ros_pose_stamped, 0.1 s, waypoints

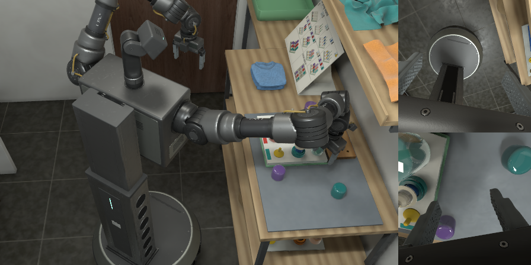R 338 -646 149, 0 1 -100, -41 -91 -1, 68. L 387 -9 286, 0 0 -100, 0 -100 0, 110. Base. Camera -781 -737 1458, 56 32 -76, 52 -85 2
right_pose: {position: {x: 0.3379, y: -0.6463, z: 0.1492}, orientation: {x: -0.978, y: 0.209, z: 0.001, w: 0.005}}
right_gripper: {position: 0.0681}
left_pose: {position: {x: 0.3867, y: -0.0094, z: 0.2857}, orientation: {x: 1.000, y: 0.000, z: -0.001, w: 0.000}}
left_gripper: {position: 0.1100}
base: {forward: 0.0000, left: 0.0000, turn_left: 0.000}

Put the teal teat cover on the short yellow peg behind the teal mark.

right_pose: {position: {x: 0.3316, y: -0.6800, z: 0.1487}, orientation: {x: -0.978, y: 0.208, z: -0.001, w: -0.001}}
left_pose: {position: {x: 0.3859, y: -0.0091, z: 0.2860}, orientation: {x: 1.000, y: 0.000, z: 0.000, w: 0.000}}
base: {forward: 0.0000, left: 0.0002, turn_left: 0.000}
